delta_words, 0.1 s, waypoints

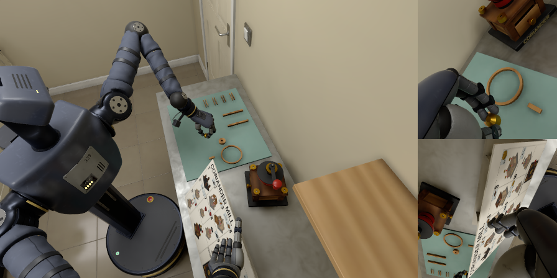R 26 645 146, 17 24 96, -10 97 -23, 96, tips 15 -12 123, 21 106 124, 4 106 125, -13 107 122, -28 104 102. L -74 871 639, -1 100 1, -97 -1 23, 11, tips 15 -31 125, 24 -57 125, 6 -57 125, -10 -42 57, -22 -41 52. Base. Camera 1019, -6 82 57, 100 7 0

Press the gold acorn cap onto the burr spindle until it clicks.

R away 1 ccw 1t500500500r500500500 L right 61 up 38 near 55 tipaway 0 close 11t501493498i499502499m500504498r500501500l500500500 B500500500
